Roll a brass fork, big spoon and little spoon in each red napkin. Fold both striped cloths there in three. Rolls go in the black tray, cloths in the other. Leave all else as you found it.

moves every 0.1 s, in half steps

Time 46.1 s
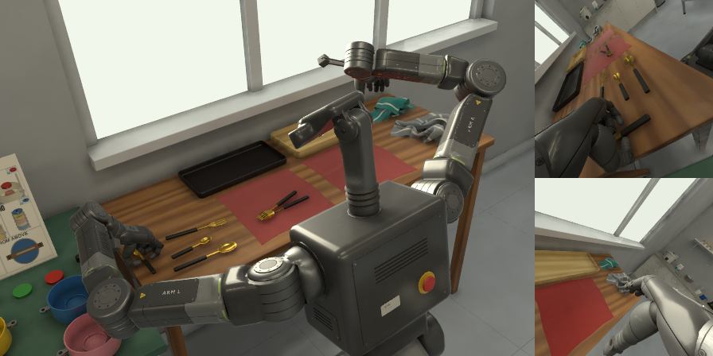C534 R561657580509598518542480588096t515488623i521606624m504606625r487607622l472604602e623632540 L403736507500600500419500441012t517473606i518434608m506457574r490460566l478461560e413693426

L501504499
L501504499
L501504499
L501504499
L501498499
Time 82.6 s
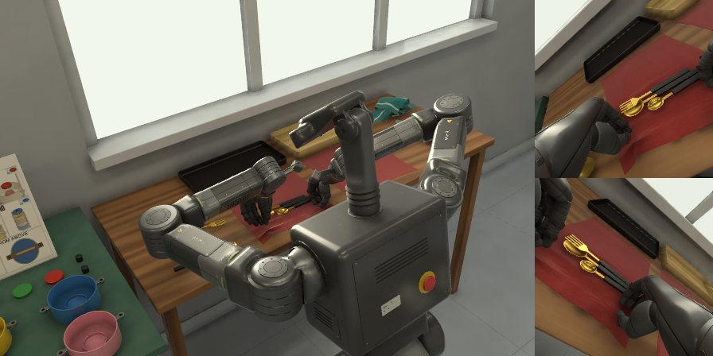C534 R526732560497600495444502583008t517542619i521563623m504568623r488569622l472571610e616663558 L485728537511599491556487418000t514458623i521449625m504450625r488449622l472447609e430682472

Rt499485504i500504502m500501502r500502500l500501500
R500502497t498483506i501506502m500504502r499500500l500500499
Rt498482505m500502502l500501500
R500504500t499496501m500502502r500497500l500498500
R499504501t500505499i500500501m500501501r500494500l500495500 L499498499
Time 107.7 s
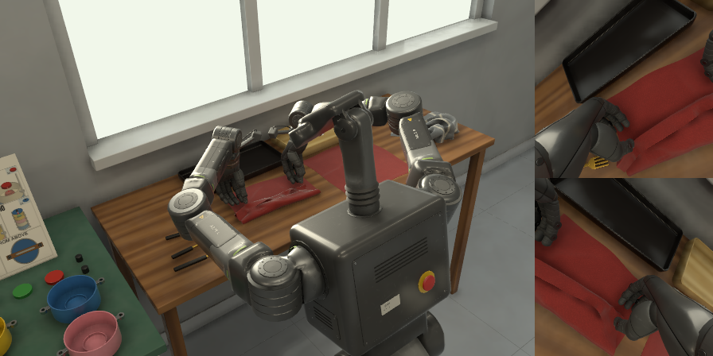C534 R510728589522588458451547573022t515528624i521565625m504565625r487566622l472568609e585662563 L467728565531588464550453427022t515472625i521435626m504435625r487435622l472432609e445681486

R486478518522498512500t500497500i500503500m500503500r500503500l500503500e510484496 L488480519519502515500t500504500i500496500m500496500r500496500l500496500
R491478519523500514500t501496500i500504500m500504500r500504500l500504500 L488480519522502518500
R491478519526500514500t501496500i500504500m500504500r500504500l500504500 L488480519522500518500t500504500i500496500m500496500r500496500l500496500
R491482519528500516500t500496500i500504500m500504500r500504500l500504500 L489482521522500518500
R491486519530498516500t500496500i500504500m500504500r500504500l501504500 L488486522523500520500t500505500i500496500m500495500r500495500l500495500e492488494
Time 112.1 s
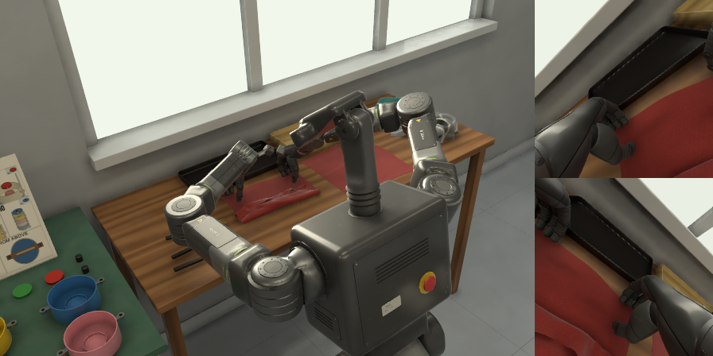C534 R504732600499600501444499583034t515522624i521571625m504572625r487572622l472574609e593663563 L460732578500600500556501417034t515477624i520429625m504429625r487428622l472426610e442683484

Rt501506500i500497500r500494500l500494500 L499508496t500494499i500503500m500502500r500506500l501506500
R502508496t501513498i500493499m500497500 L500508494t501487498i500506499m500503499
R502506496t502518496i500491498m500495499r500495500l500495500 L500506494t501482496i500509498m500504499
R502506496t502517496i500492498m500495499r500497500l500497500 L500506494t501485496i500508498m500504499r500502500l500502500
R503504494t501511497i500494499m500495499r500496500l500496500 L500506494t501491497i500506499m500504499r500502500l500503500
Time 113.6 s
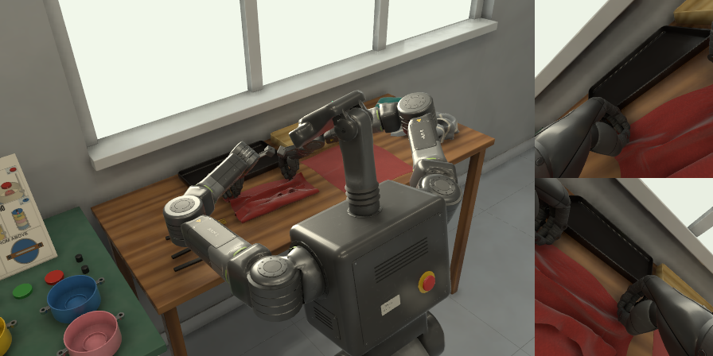C534 R504732600499600501444499583000t516544620i521556623m504559624r487558622l472559609e594663563 L460732578499600501556501417000t516454620i521443624m504439624r487440622l472438609e442683484

R500498497i500508502m500506502 Li500493502m500497502
Rm500507502
R500498497i500503501 L500498497i500495501m500497501r500499500l500499500
R500496497t499495501i500503501m499504501r500501500 L500496497t499505501i500496501
R500492497t499495501 L500492497t499505501
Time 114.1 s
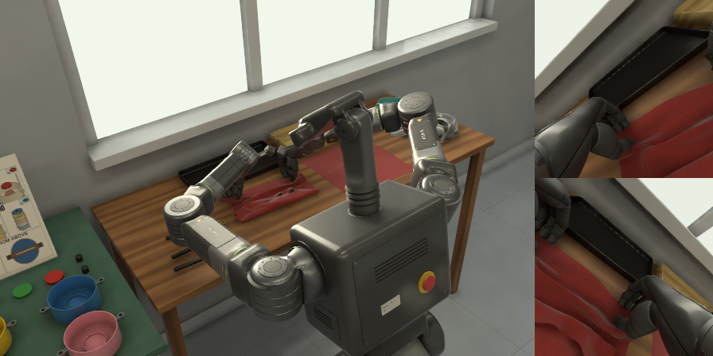C534 R504732600499600501444499583019t515530624i521564625m504565625r487564622l472566609e594663563 L461732577499600501556501417019t515469625i521435626m504435626r487436622l472434609e442683484

R501486499t499495501i500503501m499504501r500502500l501501500 L500488497t499505500i501497500m500498500r500499500l500499500
R500482497t500499500i500501500m500501500 L499484496t500502500i500499500m500500499
R502482496t500498500i500502500r500503500l500504500 L500484494m500500499r500498500l500498500
R505488490t500496499i500504499m501502499r500505500l500506500 L503486492t500504500i500497500m500496500r500495500l500495500
R506490489t500498500i500501500m501500500r500502500l500503500 L506490489t500502499i500499499m500498500r500497500l500497500
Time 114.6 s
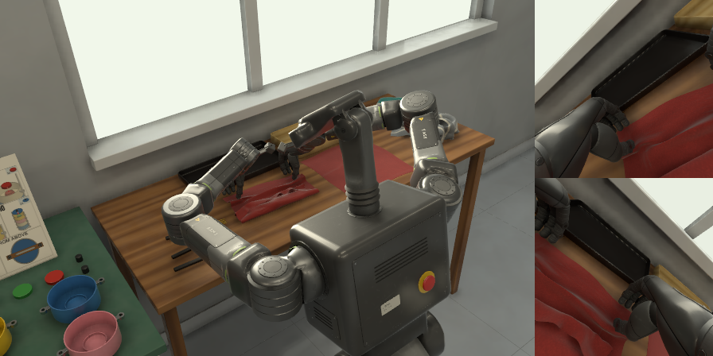C534 R505729599499600501444499583028t515526624i521568625m504568625r487569622l472571609e595662563 L461729577499600501557501418027t515474625i521432626m504433625r487432622l472430609e441682483

R506492486t500494500i500506500m500506500r500506500l500506500 L505492488t500507499i500494499m500493500r500493500l500493500
R505492488t501497500i500502500m500503500r500503500l500503500 L505494488t500501500i500499500m500499500r500499500l500498500
R506496489t501494500i500506500m500506500r500506500l500506500 L505496490t500506500i500494500m500494500r500494500l500494500
R505496493 L503496492
R503498494t500497500 L503498494499500499500m500496500
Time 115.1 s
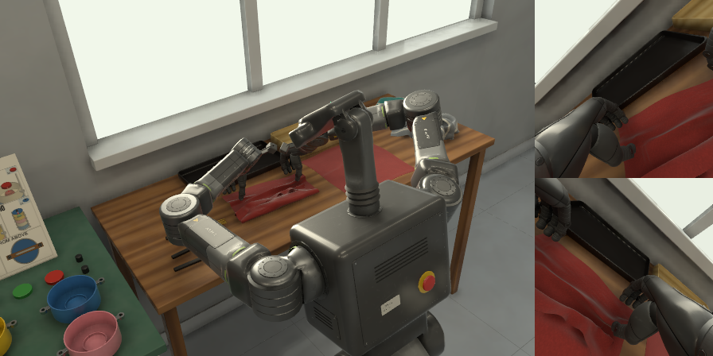C534 R507728597499600501444499583040t515519624i521574626m504575626r487575622l472577610e597661563 L462728575499600501556501417039t515480624i521426625m504426625r487425622l472423609e440682482

Lm500498500
L500498497
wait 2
L499500499
R499500499 Li500499500r500499500l500499500
R499502499 L499504499
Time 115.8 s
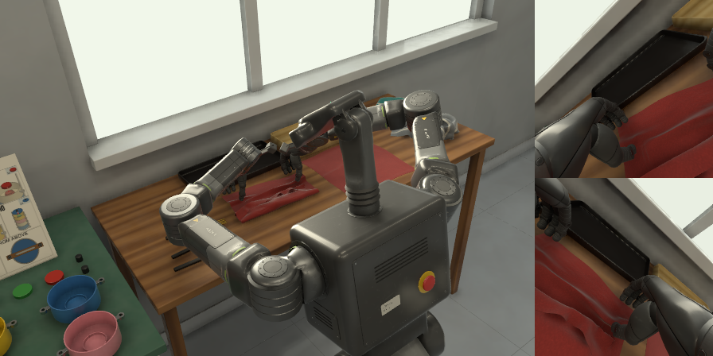C534 R507728597499600501444499583041t515519624i521575626m504575626r487575622l472578610e597661563 L462728575500600500556500417041t515481624i521425625m504425625r487424622l472423609e440682482

R499504499i500499500m500499500l500499500 L499504499t500501500m500499500
R500506497 L497506500
R500506497t500501500r500499500 L497506500503502500500l500499500
R500506497 L497506500
R497506497 L499504499
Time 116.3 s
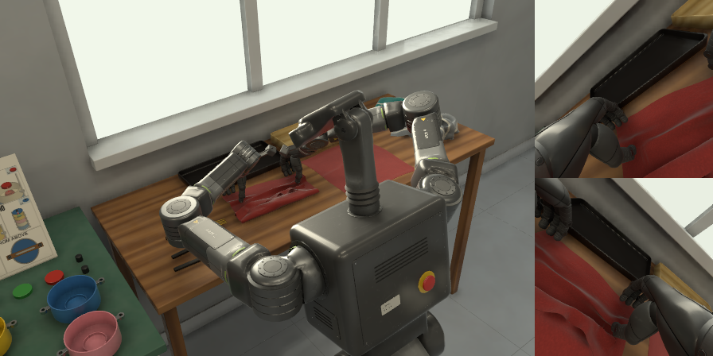C534 R507730597499600501444499583040t515519624i521574626m504574626r487575622l472577610e597662563 L462730575499600501556501417043t514482624i521424625m504424625r487424622l472422609e440683482

R497504497 L499502499
R500502497 L499502499
hold
R500500497
L500498497
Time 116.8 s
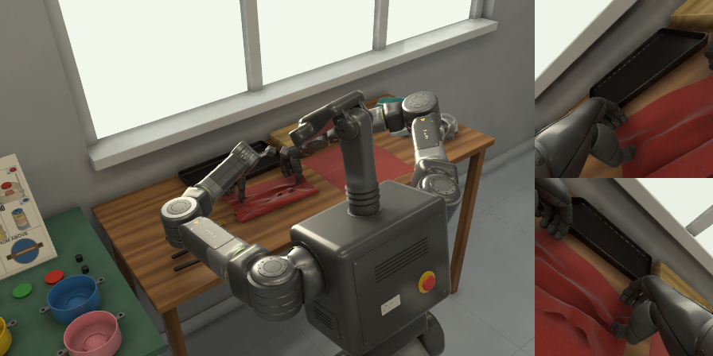C534 R506731597499600501444499583039t515520624i521574626m504574626r487575622l472577610e597662563 L461731575500600501556501417043t514482624i521424625m504424625r487424622l472421609e440683482

hold
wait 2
R500498497 L500500497
R500500497
R500502497 L500502497
R499502499 L500502497
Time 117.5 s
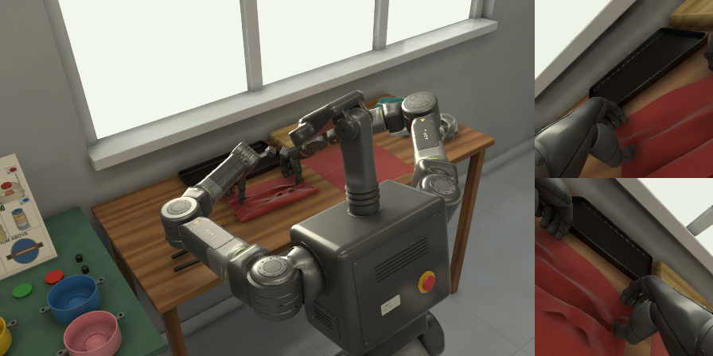C534 R506732597499600501444499583039t515520624i521574626m504574626r487575622l472577610e597663563 L462732575500600501556501417043t514482624i521424625m504424625r487424622l472421609e440684482

R499502499 L500504497
R499502499
L499502499
Rm500501500
Lt501501501
hold
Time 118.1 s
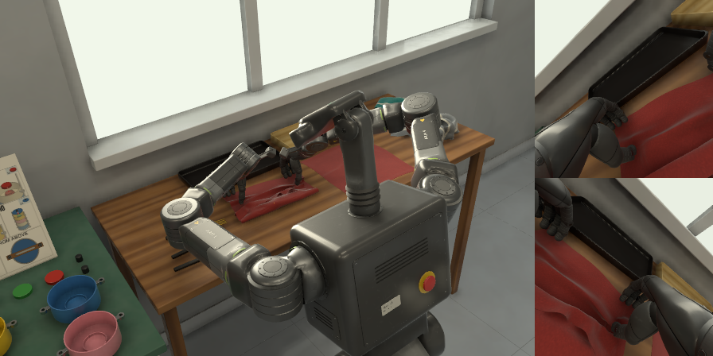C534 R506732597499600501444499583039t515520624i521574626m504574625r487575622l472577610e596663563 L462732575500600501556501417043t514482624i521424625m504424625r487424622l472421609e440684482

hold
L500504497
R501502499i500499500m500499500r500499500 Lt501499500m500501500r500501500l500501500
Rt500503500i500498500r500495500l500495500 Lt501496499i500501500r500506500l500506500
R502502496t500506499i500496499m500498499r500494500l500493500 L500502497t501493499i500503500m500502500
Rr500495500 L500502494
Rr500497500
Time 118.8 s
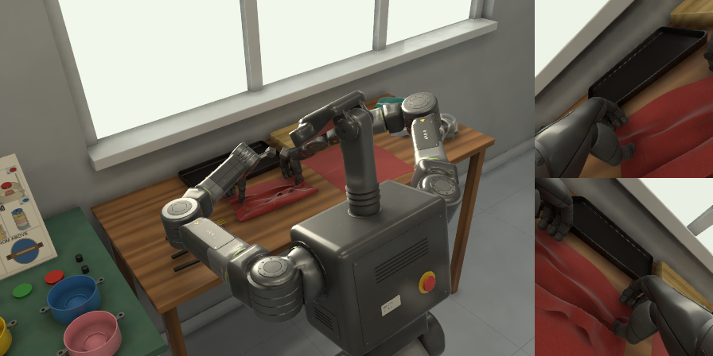C534 R506732597499600501444499583034t515523624i521571625m504572625r487569622l472571610e596663563 L462732575500600501556501417037t515478624i521427625m504426625r487429622l472427609e440684482

R501500499m500499500 Lt500496500i500502500m500502500r500502500l501502500
R502500496i500499500r500499500l500499500 L500500497
Rt501502500r500499500 Lt500497500i500502500m500502500r500502500l500502500
R502500496i500498500l500499500 L500502494t500496500i500502500m500502500r500502500l500502500
Rt500502500m500499500 Li500502500m500502500r500502500l500503500
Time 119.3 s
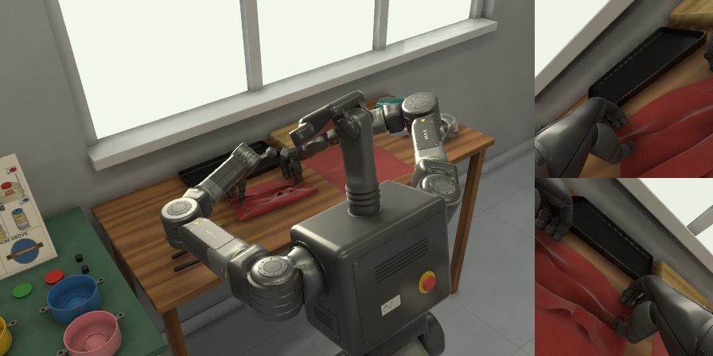C534 R507732597499600501444499583030t515525623i521570625m504572625r487567622l472569610e597663563 L462732575500600501556501417032t515475624i521429625m504428625r487432622l472429609e440684482

R502502496r500499500l500499500 Lt500496500i500502500m500502500r500502500
R502502496t500502500i500499500m500499500 L499502496i500503500m500502500r500502500l500503500
Ri500499500m500499500r500499500l500498500 Lt500496500m500502500r500502500
Rr500499500 Lt500497499i500503500m500503500r500502500l500502500
Rt500501500i500499500m500499500r500499500 Lt500496499r500503500l500502500
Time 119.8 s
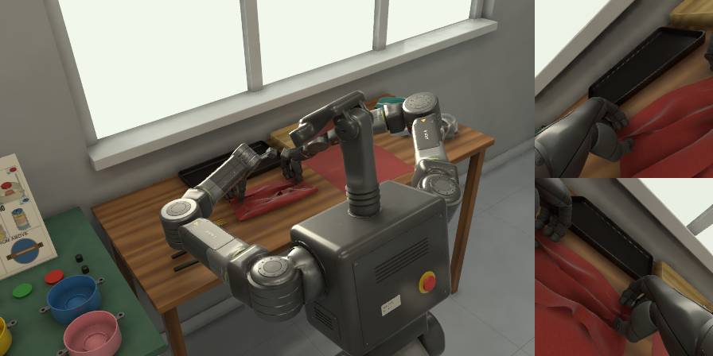C534 R507732596499600501444499583027t515527623i521568625m504570624r487566622l472567610e597663563 L462732574500600501556501417023t515471624i521433625m504431625r487435622l472433609e440684482

Ri500499500r500499500 Li500502499m500502499l500502500
Lm500502500r500502500l500502500
Rt500502500i500499500m500499500 L500500497i500501500
hold
Ri500499500r500499500l500499500
Rt500503500i500498500m500499500 Lt500498500i500502500m500501500r500501500l500501500
R500500497 Lt500497500
R502500496t501504500i500498500m500498501r500499500l500499500 L500500497i500502500m500501500r500501500
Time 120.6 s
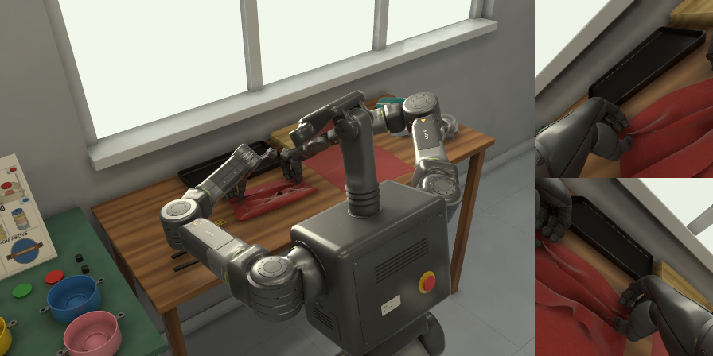C534 R507732596499600501444499583023t515529623i521565625m504568624r487564622l472566610e597663563 L462732574499600501556502417016t515466623i521436625m504435625r487438622l472436609e440684482

Ri500498500m500498500l501498500 L502502496t500497500i500502500m500501500r500501500l500501500
Rt501503499i500498500r500498500 L500500494i500502500m500502500r500502500l500502500
Rt500503500i500498500m500498500r500497500l500498500 Li500502500
R502500496i500498500l500498500 Lt500498500i500502500m500502500r500502500l500502500
Rt500502500 Lt500498499i500502500m500502500r500502500
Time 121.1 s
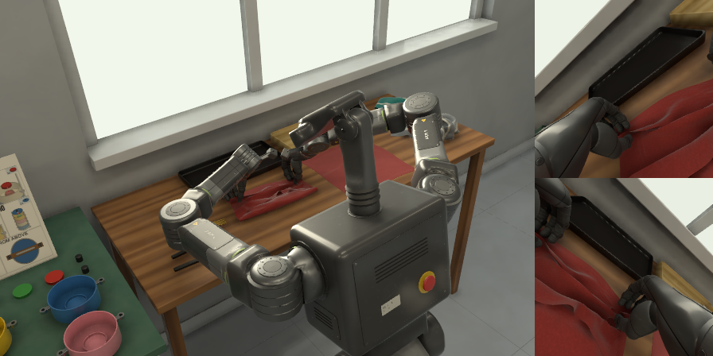C534 R507732596499600501444499583016t516533623i521563625m504565625r487561622l472564610e597663563 L462732574499600501556502417011t516464623i521439625m504437625r487441622l472439609e439684482

Rt500502500i500498500m500498500r500498500l500498500 L502500496t500497499i500502500l500502500
Rt500502500i500498500m500498500 Li500502500m500502500r500502500
R502500496i500498500m500498500l500498500 L502502496
Rt500502500i500498500m500498500r500498500
Rt500502500i500497500m500498500l500498500 L500500494t500499500i500501500r500501500l501501500
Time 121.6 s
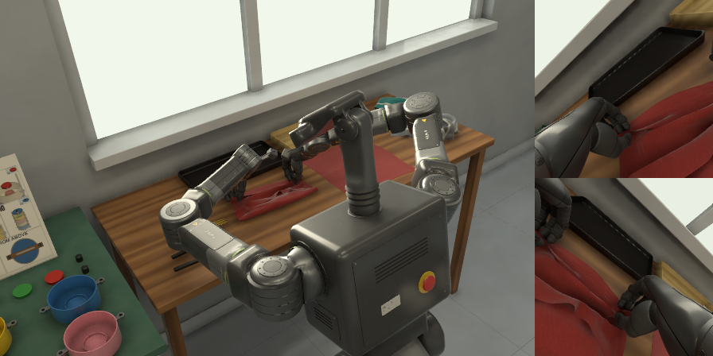C534 R507732596499600501444499583012t516535623i521561625m504563625r487559622l472561610e598663563 L463732574499600502556502417006t516461622i521441625m504440625r487443622l472441609e439684482

Rt500502500m500498500r500498500
R502500496t500503499m500498500r500498500l500498500 Lt500499500m500501500
Ri500498499m500498500r500498500l500498500 L502502496t500499500i500501500r500501500l500501500
Rt500502499m500498500r500498500l500498500
Ri500498500 Lt500499500m500501500
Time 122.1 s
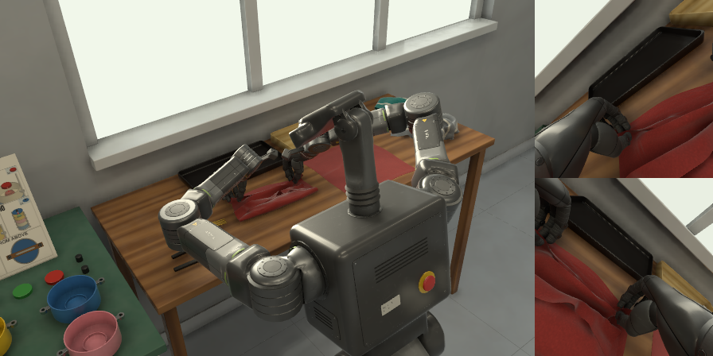C534 R508732595499600501444499583005t516538623i521557624m504560625r487556622l472558610e598663563 L463732574499600502556502417003t516460622i521442625m504441625r487444622l473442609e439684481

R500500497 Li500501500l500501500
Lt500499500r500501500
Rt499501500l500499500 Lm500501500
Rm500499500r500499500 Lt500499500i500501500l500501500
Ri500499500 L500500497
Rt500501500 Lt500499500i500501500r500501500
Rl500499500 Lm500501500
Lt500499500i500501500l500501500
Rt500501500i500499500m500499500r500499500
Lt500498500i500502500m500501500r500501500
hold
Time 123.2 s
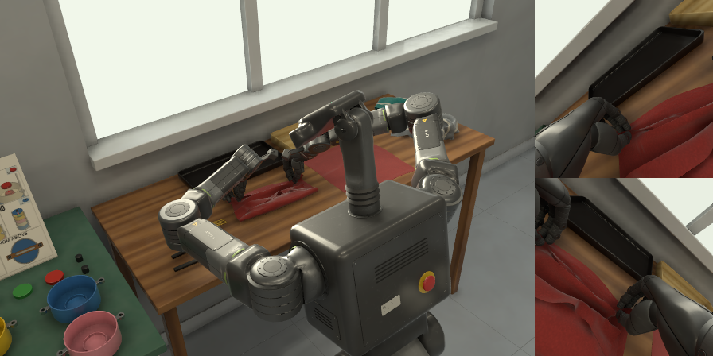C534 R508732595499600501444499583001t515540622i521555625m504558625r487554622l472556610e598663563 L463732573499600502556502417000t516458623i521444625m504443625r488446622l472445609e439684481

Rt500501500r500499500l501499500 Li500502499l500501500
Ri500499500m500499500 Lt500497499m500501500r500501500
Rt500502500 Li500503499l500501500
Ri500498500 Lm500501500
Rr500499500l500499500
Rt500502499m500499500
Rt500504499i500497499m500498500r500499500l500499500 Lt500496499m500501500
R502498496t500505498i500496498r500499500 L500496497t500495499i500504499
R500494494t500506498 L502492496t500495498l500501500
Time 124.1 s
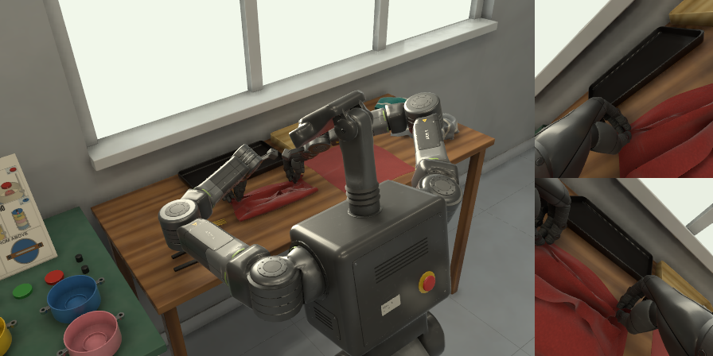C534 R508732595499600501444499583000t516541623i521555625m504555625r487551622l473554610e598663563 L463732573500600501556501417000t516457623i521444625m504445625r488448622l472446609e439684481

R502486496m500499499l500499500 L502484496501498499500t500494498m500502499r500501500
R502480496 L502478493i499505498
R502476496500502503500 L503474492
R502476493 L505474490501500499500r500501500
R503476492 L505474488
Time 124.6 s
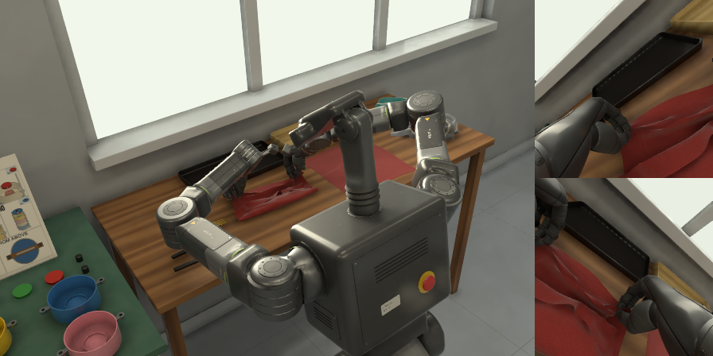C534 R508728594498600501444498583000t516542623i521555625m504555624r487551622l473553610e600662562 L464727572500600502557502418000t515457623i521444625m504445624r487449622l472447609e438683481

R506478489 L505476485501500499500
R506480486501498501500 L508478482503500500500
R508482485 L509480483
R508482485500500503500 L511480482503500500500
R508482485 L511480482
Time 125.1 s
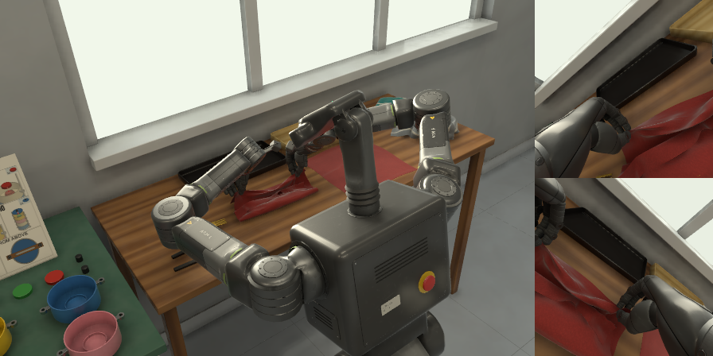C534 R510723592496600501444497583000t515542623i521555625m504555624r487551622l473553610e603660561 L466722568500600504557503418000t515457623i521444625m504445624r488449622l472447609e436681479

R507482483500500503500 L509480481
R508484482501500501500 L509482481501500499500
R511486482501500501500 L511484479503500500500
R509488481501500501500 L512486478503500500500
R509488481 L514488477503500500500e493492493
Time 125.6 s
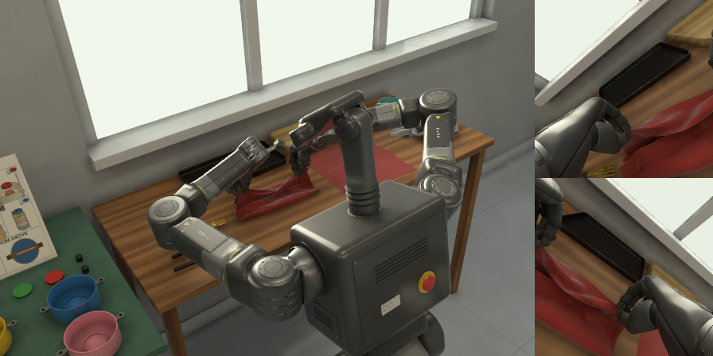C534 R512721588495600501444496583000t515542623i521555625m504555624r487551622l473553610e607659560 L469719564500600506557505418000t515457623i521444625m504445624r488449622l472447609e435680477

R511490479503500503500 L513490475503500500500e492492491
R511492479 L513494475503500500500
R512496478503500503500 L514498477503500500500
R511498479 L514498477
R511498479501500501500 L514498477501500501500
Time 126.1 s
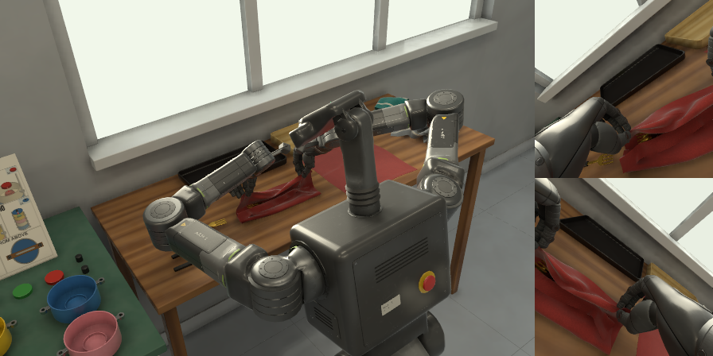C534 R515719583493600503444493583000t515542623i521555625m504555624r487551622l473553610e611660559 L472718559500600508557507418000t515457623i521444625m504445624r488449622l472447609e433679475

R511498479503500503500 L513498475503500503500
R512500478 L513502475504500502500
R512504478501500501500 L515502475
R510504478503500500500 L514504477503502500500
R511506479504500502500 L514506477
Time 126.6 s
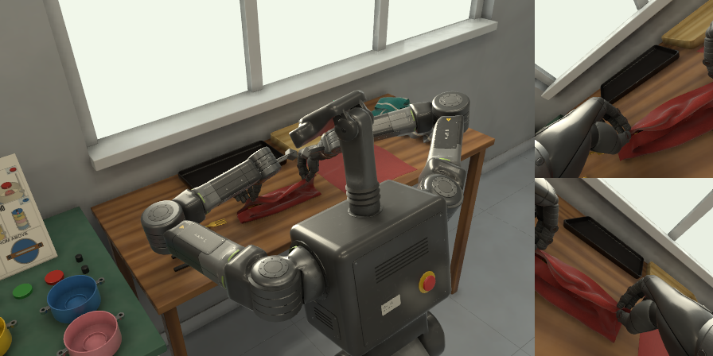C534 R518720578491599506444490582000t515542623i521555625m504555624r487551622l473553610e615661558 L476719553499599511556510418000t515457623i521444625m504445624r488449622l472447609e432680474

R509506481 L512510478503500503500
R511508482501500501500 L514510479
R509508481501500501500 L514512479503500503500e499502499
R511510482503500503500 L511514479
R509510481 L511512479504500502500
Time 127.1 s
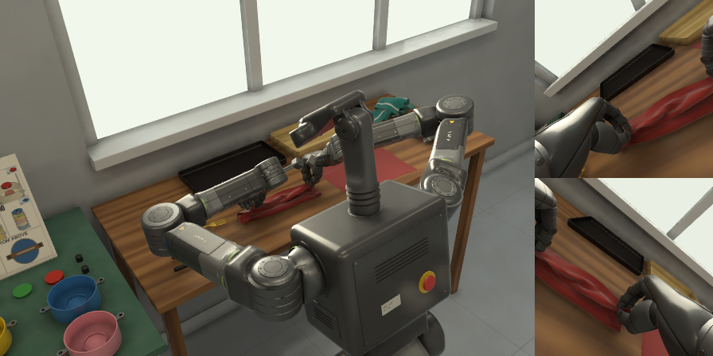C534 R521723574489599508445487582000t515542623i521555625m504555624r487551622l473553610e618663557 L479722549497599513556513418000t515457623i521444625m504445624r488449622l472447609e431681473

R509510483503500500500e504504499 L511512479
R508506485503500500500e504502499 L509510483
R505504488e504498499 L506508486501500501500
R505502490501500501500 L505504490
hold
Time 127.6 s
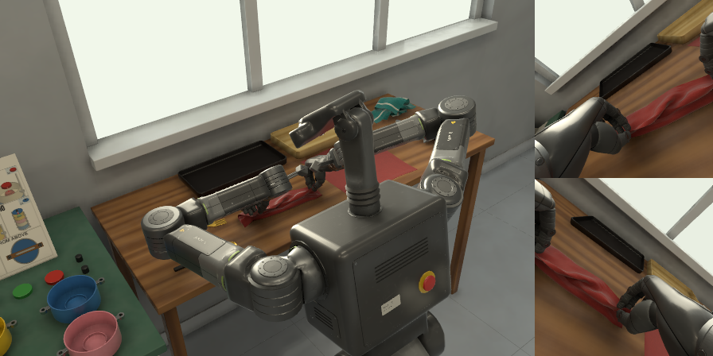C534 R522725572488599509445486582000t515542623i521555625m504555624r487551622l473553610e619664557 L481725546496599515556515418000t515457623i521444625m504445624r488449622l472447609e431683473

L502500496
hold
hold
hold
R502498496 L502498496
R502500493 L502498493
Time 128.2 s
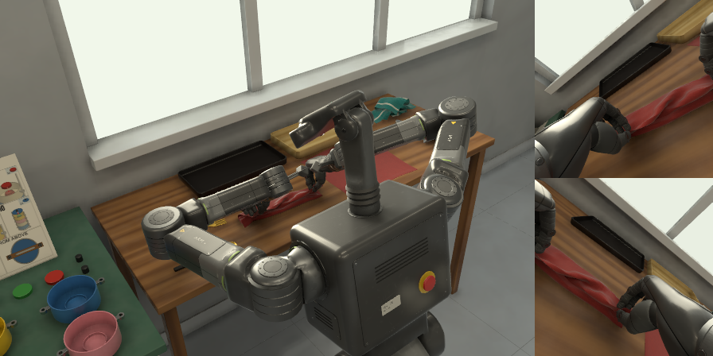C534 R522725572488599509445486582000t515542623i521555625m504555624r487551622l473553610e619664557 L481725546496599515556515418000t515457623i521444625m504445624r488449622l472447609e431683473

R505500490 L503500492
R506502489 L503502489
R508502488 L505504488
R508504488 L505504488
R508504488 L506506486
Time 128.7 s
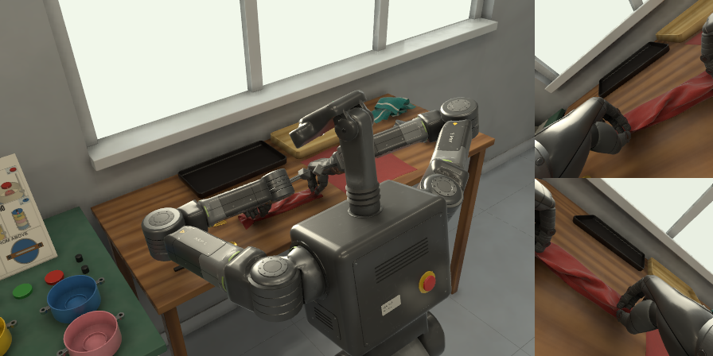C534 R524726569488599509445486582000t515542623i521555625m504555624r487551622l473553610e621665556 L483726543496599515556515418000t515457623i521444625m504445624r488449622l472447609e431684473

R508504488 L505506485
R509504486 L505506485
R509504486 L505504488
R508504488 L506506489499500499500
R506506489499500499500 L506506489
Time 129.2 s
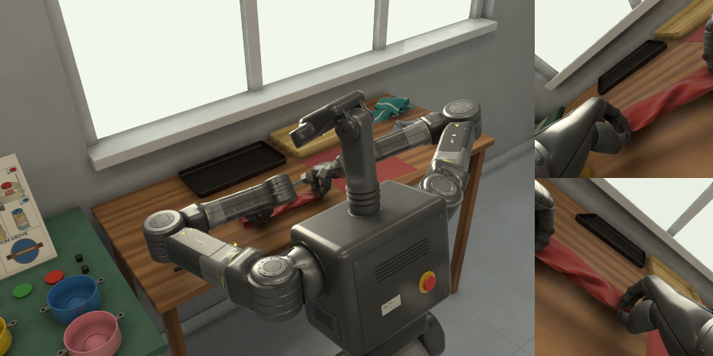C534 R526728567488599509445486582000t515542623i521555625m504555624r487551622l473553610e622666555 L484728541496599515556514418000t515457623i521444625m504445624r488449622l472447609e431686473

R506506489 L503506489499500499500
R506504489497500497500 L503506489497500500500
R505502490 L502504490
R503502494 L505502493499500499500
L502500496
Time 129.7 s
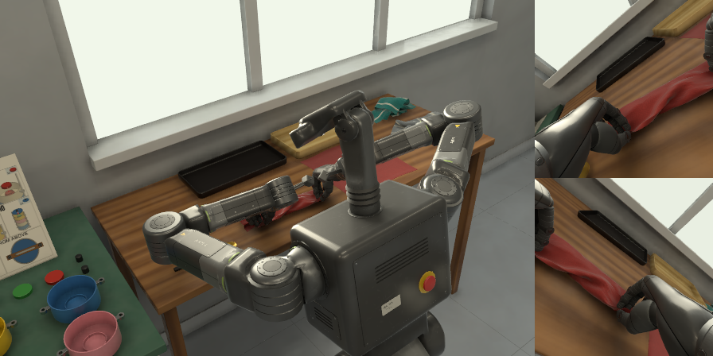C534 R528730565489599508445488582000t515542623i521555625m504555624r487551622l473553610e623667555 L485729539497599513556512418000t515457623i521444625m504445624r488449622l472447609e431687473

hold
R500498497
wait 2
Rt500504499i500497499r500501500l500501500 Lt501496499i500504499m500501500r500499500
Rt500498500i500501500m500503501r500505500l499505500 Lt500502500i500500499m500498500r500495500l500495500
Rt500493501i500505500m500506501r500509500l499509500 Lt500509501i500496500m500494501r500492500l500493500
Rt500491502i500506501m500506501r500509500l500510500 Lt500511501i500495500m500494500r500491500l501493500
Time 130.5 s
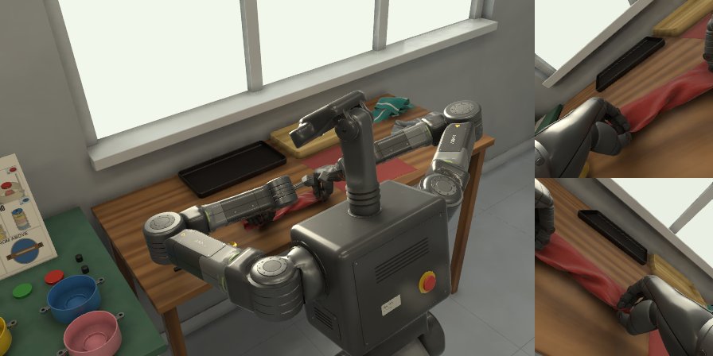C534 R528730565489599508444488582002t515540623i521556625m504558625r487556622l472557610e623667555 L485729539497599513556512418001t515459623i521443624m504443625r488445622l472443609e431687473

Rt500492502r500507500 Li500495501m500495501r500493500l500493500
hold
Ll500497500
hold
hold
R502494493i500501500m500501500 L502496493t500501501i500499500m500499500r500499500l500499500
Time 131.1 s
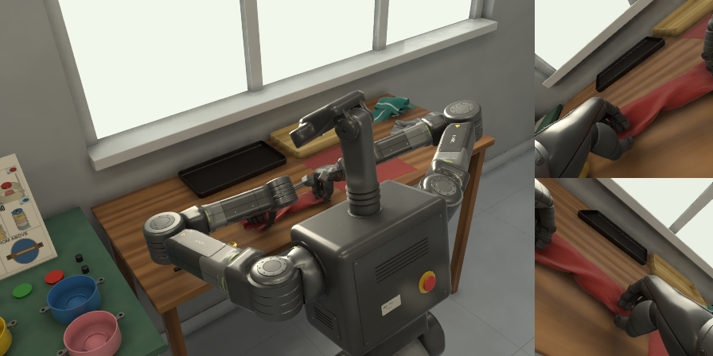C534 R528730565489599508445488582014t515532625i521561626m504561625r487562622l472564610e623667555 L485729539497599513556512418014t515468624i521439625m504438626r487438622l472436609e431687473

R503492489497498500500t500499500i500502500m500502500r500501500l500502500 L505494490499502499500t500503501i500497500m500497500r500497500l500497500e499492501
R506486486496498498500t500497500i500504500m500504500r500503500l500504500 L506490486t500503500i500497500r500497500l500497500e499488501
R507482483496498498500t500498500i500502500m500501500r500501500l500502500 L508484485497500497500
R502474487494500500500t500494500i500506500m500506500r500506500l500506500 L505476490497500494500t500506500i500494500m500494500r500494500l500494500
R496470493493500501500t500498500i500501500m500501500r500502500l500501500 L502470496498500491500t500502500i500498500m500498500r500498500l500498500
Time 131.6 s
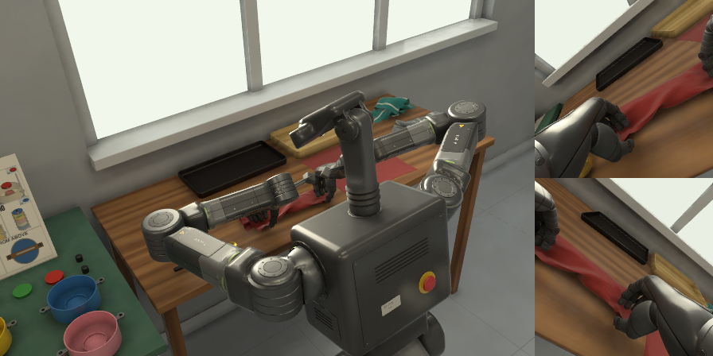C534 R529727562490599504444491582021t515529625i521565626m504565625r487565622l472568610e625666554 L487727536500599511556509418022t515472624i521434625m504434626r487434622l472432609e431685473

R490466498493500501500t500494500i500506500m500506500r500507500l500506500 L497468503498500491500t500507500i500494500m500494500r500493500l500494500
R487468498491500502500t500499500i500501500m500501500r500501500l500501500 L497468508498502491500t500502500i500499500m500499500r500498500l500499500
R483472502491502502500t500494500i500506500m500506500r500506500l500506500 L496472514498504491500t500507500i500493500m500493500r500493500l500493500
R477478505490504504500t500499500i500501500m500501500r500501500l500501500e483482508 L493478519499504490500t500501500i500498500m500498500r500499500l500498500
R473484506489506502500t500494500i500506500m500506500r500506500l500506500e474480510 L493484525501506489500t500506500i500493500m500493500r500494500l500493500
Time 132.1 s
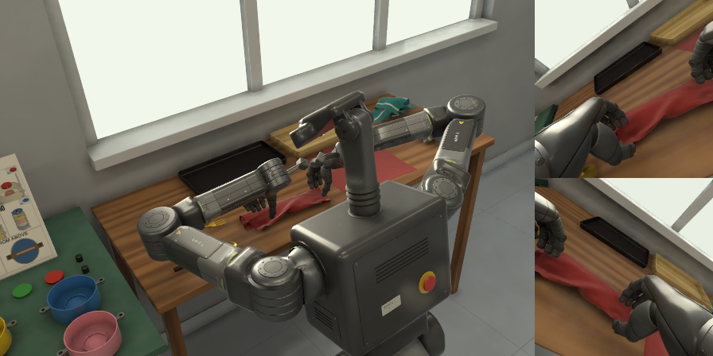C534 R525720563488599497445496583033t515523625i521571626m504571625r487572622l472574610e623663554 L486720539508599509555503416036t515479624i521427625m504427626r487427622l472425609e429683471

R471488507489506502500t500499500i500501500m500501500r500501500l500501499 L493490528501506489500t500502500i500499500m500499500r500499500l500499500
R470492508490508504500t500494500i500506500m500506500r500505500l500506499 L494492527498508489500t500507500i500494500m500494500r500494500l500494500
R470492508490508504500t500499500i500501500m500501500r500500499l500501500 L496492528498508489500t500502500i500499500m500499500r500499500l500499500
R471492507491506505500t500494500i500506500m500506500r500506500l500506500 L494492527499506490500t500507500i500494500m500494500r500494500l500494500
R474492504493506504500t500499500i499500500m500501500r500501500l501500500 L495494524500504492500t500501500i500499500m500499500r500498500l500499500
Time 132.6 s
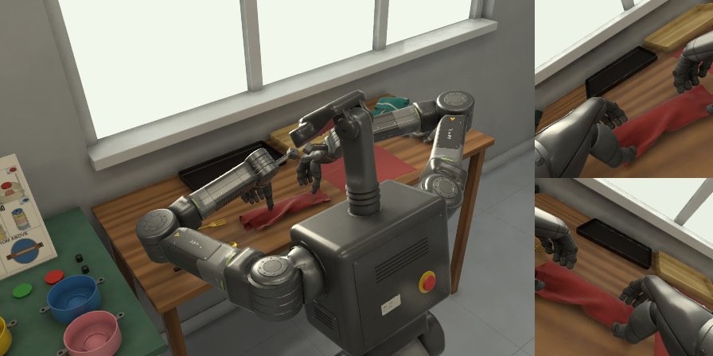C534 R517718565484598487450503587045t515517625i521577626m504577625r487577621l472580609e617660557 L485718547518598507549497413049t515485624i521421626m504421626r487421622l472418610e429683471

R480494505494504503500t500494500i500506500m500506500r500506500l501505500 L496494517499504493500t500506500i500493500m500494500r500493500l500494500
R486494502496504501500t500490500i500510500m500509500r500510500l500510500 L497494511500504494500t500510500i500490500m500490500r500490500l501493500
Rt500486500i500513500m500513500r500513500l500512499 L500496506t500511500i500489500m500489500r500490500l501493499
L499498501
Rl500503499 Ll500496499
